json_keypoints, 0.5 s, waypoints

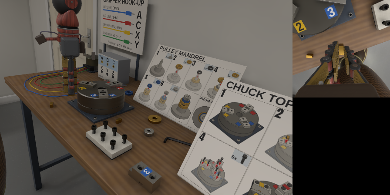R 365 -209 129, -1 0 -100, -68 -73 0, 11. Camera -149 -656 408, 87 28 -41, 35 -93 11
{"arm": {"points": [365.8, -208.6, 249.2, 375.6, -197.1, 129.1, 354.4, -220.1, 129.2]}}

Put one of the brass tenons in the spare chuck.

{"arm": {"points": [457.0, -272.4, 265.3, 463.3, -265.8, 145.2, 447.5, -278.3, 145.4]}}
